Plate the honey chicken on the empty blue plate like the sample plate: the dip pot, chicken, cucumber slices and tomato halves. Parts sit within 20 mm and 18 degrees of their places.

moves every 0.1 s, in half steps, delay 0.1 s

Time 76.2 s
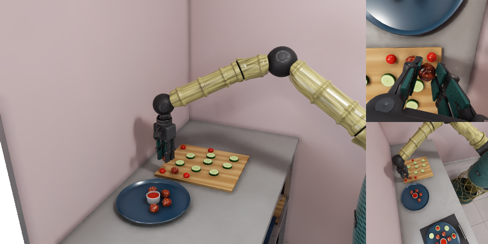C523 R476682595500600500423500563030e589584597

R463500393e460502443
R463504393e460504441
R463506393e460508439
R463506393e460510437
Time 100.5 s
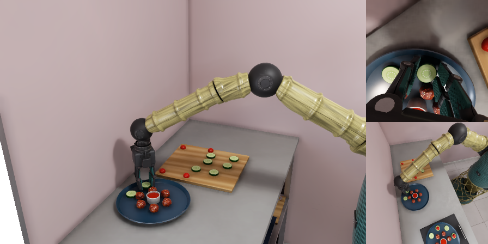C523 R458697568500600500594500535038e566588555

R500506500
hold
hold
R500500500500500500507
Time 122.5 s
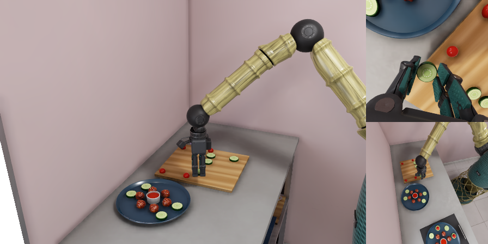C523 R507685570501600501490499599038e604559586

R422510426498468502500e437538472
R432512434500470502500e445536474
R449514449500474502500
R469510469498482502500
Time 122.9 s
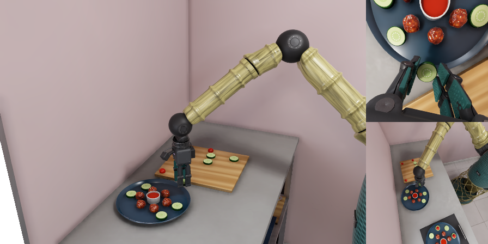C523 R492688556501600500468500595038e591567580

R488504490
R498500498500498502500
hold
hold
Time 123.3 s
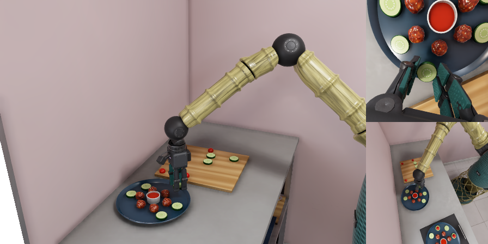C523 R491688554500600500465500594038e590568580

R498516498
R494532498
R494540496
R498536498
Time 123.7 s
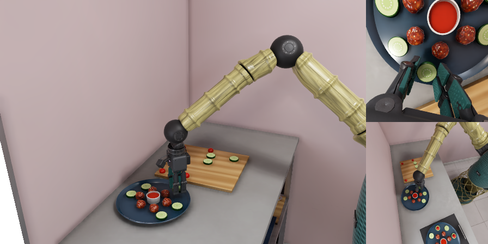C523 R490693554500600500465500594038e588570580

R502526500
R502514500
R500506500
R500502500
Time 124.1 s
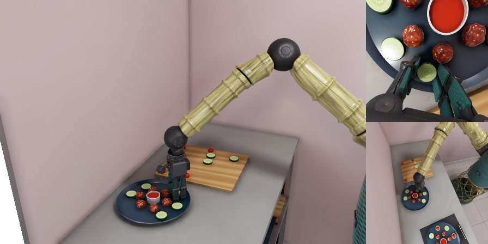C523 R490698554500600500465500594038e586572579

hold
hold
R500500500500500500508
hold
hold
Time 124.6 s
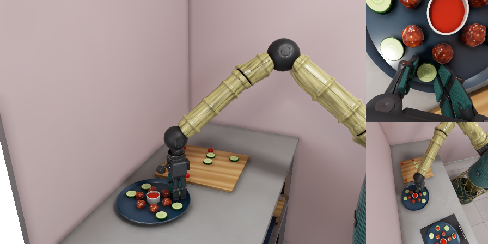C523 R490698554500600500465500594046e586572579

hold
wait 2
R500468498
R504440502
R525442525500500500500e539470523
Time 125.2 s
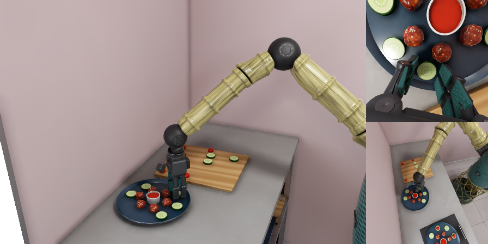C523 R490694554500600500465500594046e587571579

R549466549e551474541
R560482568e559476550
R566486572e563478552
R570486572e565478552
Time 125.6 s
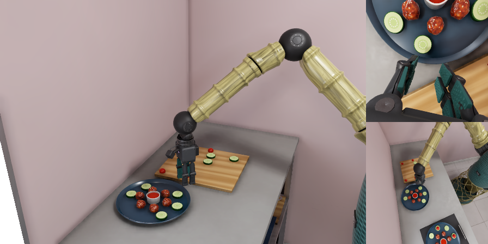C523 R502686567499600500465500594046e601564589

R572490574e567482550
R570494574e567486548
R568496574e565490548
R568494574
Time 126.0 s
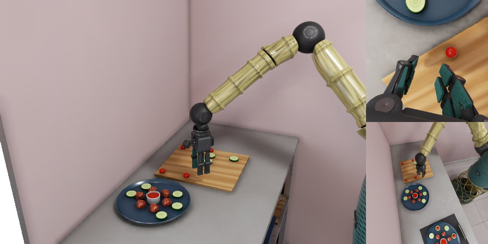C523 R515685581499600500465500594046e612561598

R570496574
R570498574
R570500574e569500544
R570502574e571504546
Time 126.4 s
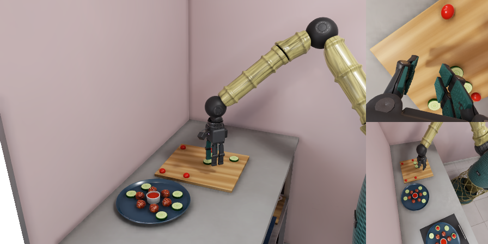C523 R532685599499600500465500594046e631559610

R570504572e571506542
R568506572
R566508570
R552510557500500498500
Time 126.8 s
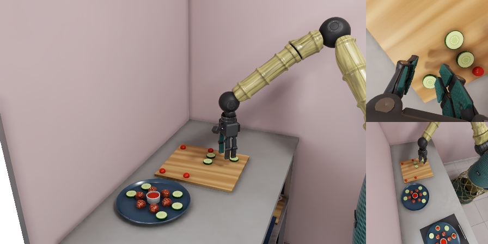C523 R545686613499600500465500594046e643560617

R539512539
R520508519
hold
hold
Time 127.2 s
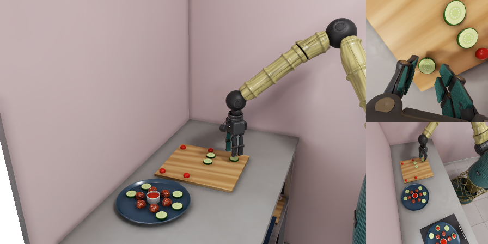C523 R552688621500600500465500594046e651562621

hold
R500514500500500500505
R500530500e490512508
R500536500e486516510
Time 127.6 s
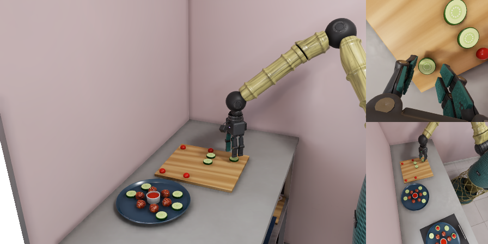C523 R552690621500600500465500594051e650562621

R502534500e486512506
R502524500e488508504
R500512498e492504502
R500504498e496502500
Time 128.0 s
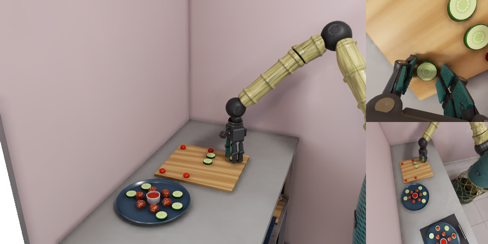C523 R552696621500600500465500594051e647565623

hold
R500500500
hold
R500500500502500500485
hold
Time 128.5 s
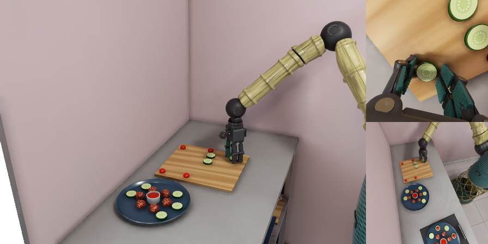C523 R552696621500600500465500594051e646565622

R500498498500500500500
hold
R500494500
R498468498
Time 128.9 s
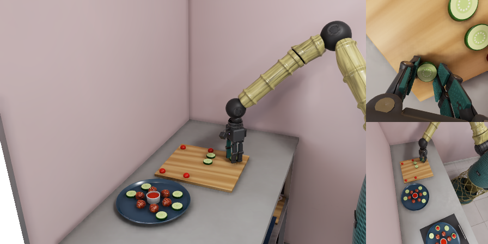C523 R552696621500600500465500594038e646565622

R496442496e526484495
R486446486
R471468475
R449482463
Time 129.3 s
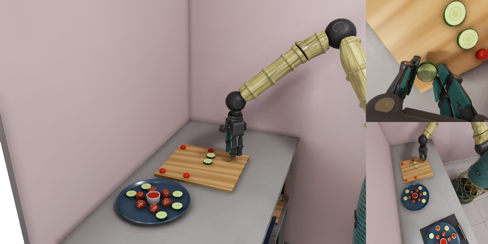C523 R551687620500600500465500594038e650562621

R437482450
R428480442
R420484436e429500466
R414488434e425504464
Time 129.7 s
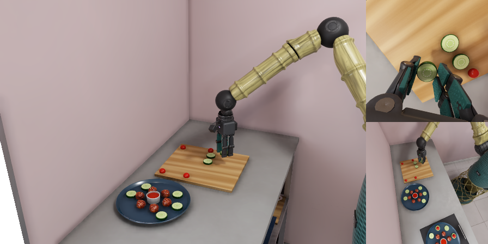C523 R538684610500600500465500594038e638560615

R414492434e423504460
R414492432e423506458
R414492432e425510456
R416494432e427514454
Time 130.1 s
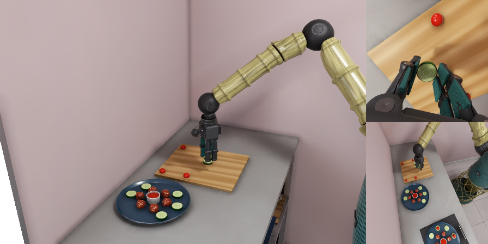C523 R520681596501600500465500594038e621561606

R416496434e427516454
R414498432e427520452
R414500432e427524452
R414502432e429526450
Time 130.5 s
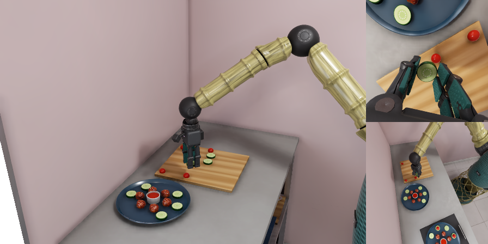C523 R501680581501600500465500594038e605564595

R416500434e431528448
R416502434e431534446
R414504434502500502500e433538444
R414508434
